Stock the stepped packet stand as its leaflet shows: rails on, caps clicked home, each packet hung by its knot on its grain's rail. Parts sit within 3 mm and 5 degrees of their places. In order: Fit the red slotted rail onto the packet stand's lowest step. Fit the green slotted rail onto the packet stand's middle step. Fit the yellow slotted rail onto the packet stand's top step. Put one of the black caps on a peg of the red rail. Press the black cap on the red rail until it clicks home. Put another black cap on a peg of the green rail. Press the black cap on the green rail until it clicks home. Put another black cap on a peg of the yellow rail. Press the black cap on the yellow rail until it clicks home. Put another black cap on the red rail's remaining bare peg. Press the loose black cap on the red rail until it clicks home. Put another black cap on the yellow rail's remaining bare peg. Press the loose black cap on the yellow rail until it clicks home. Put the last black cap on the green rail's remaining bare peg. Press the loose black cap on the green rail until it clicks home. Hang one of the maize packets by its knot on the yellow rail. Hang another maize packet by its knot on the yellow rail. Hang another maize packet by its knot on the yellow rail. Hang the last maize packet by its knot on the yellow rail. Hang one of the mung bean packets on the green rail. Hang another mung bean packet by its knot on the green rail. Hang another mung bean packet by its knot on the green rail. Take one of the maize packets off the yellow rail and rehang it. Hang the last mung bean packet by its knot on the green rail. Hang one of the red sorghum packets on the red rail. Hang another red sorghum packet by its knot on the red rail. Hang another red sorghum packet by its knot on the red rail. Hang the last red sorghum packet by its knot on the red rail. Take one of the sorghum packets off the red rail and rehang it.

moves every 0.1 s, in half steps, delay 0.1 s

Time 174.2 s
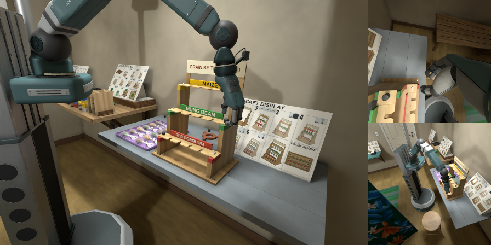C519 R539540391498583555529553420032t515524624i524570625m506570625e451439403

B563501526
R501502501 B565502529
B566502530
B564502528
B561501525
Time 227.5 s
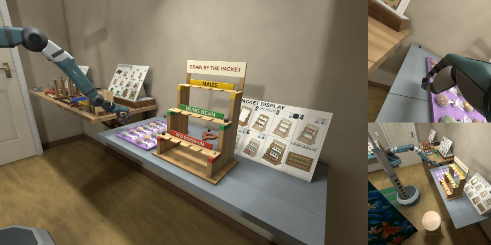C519 R410595527516595527578471556005t515532624i516560625m507545563e342484458

R499502499461456457500
R497506497459458459500
R496510496459458459500
R494514494461458457500
R493518493462458456500
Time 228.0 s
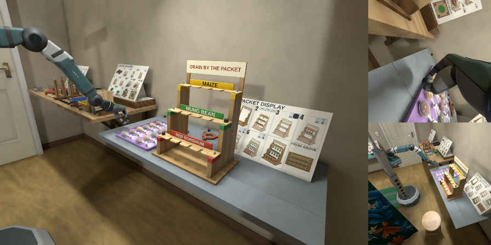C519 R411596526547588504536477591005t515532624i516560625m507545563e341484459

R492520494466462457500
R492522497469466460500
R493518499476474470500
R496512499483482480500
R497504500492490489500
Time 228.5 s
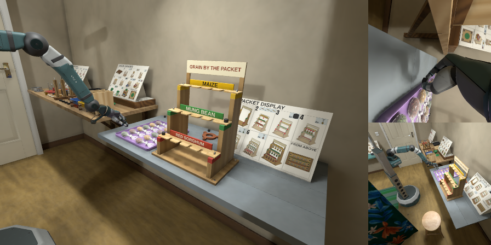C519 R410601525574567500501498600005t515532624i516560625m507545563e339489461

hold
R500500500
hold
R501502499
R501514499
R500526500t501506499i501494499
R499530499t500502500i500498500
